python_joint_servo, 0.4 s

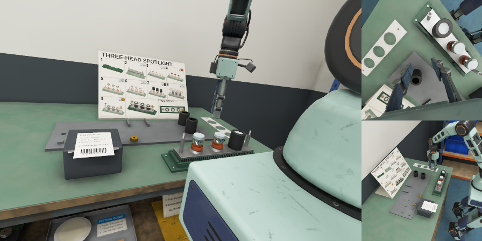R joints -6 32 -33 107 23 47 83, 471 -157 130, -1 0 -100, -86 51 1, 57. Torso joints 363. Base. Camera -36 254 291, 83 -45 -33, -42 -90 15
arm.servo_j([-0.109, 0.567, -0.568, 1.871, 0.396, 0.828, 1.445])
arm.gripper.move(0.057)
torso.move(0.363)
base.move(0.000, 0.000, 0.000)

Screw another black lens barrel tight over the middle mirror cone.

arm.servo_j([-0.014, 0.636, -0.407, 1.692, 0.308, 0.880, 1.004])
arm.gripper.move(0.060)
